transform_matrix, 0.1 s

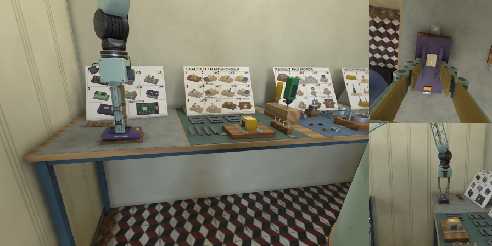R 606 512 62, -2 1 -100, 100 -1 -2, 45. Base. Camera -56 375 294, 93 -16 -33, -16 -99 1
matrix: 0.009 1.000 -0.024 0.606 1.000 -0.009 0.013 0.512 0.012 -0.024 -1.000 0.062; gripper: 0.045
base: 0.000 0.000 0.000

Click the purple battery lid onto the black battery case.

matrix: 0.009 1.000 0.002 0.604 1.000 -0.009 0.003 0.513 0.003 0.002 -1.000 0.059; gripper: 0.034
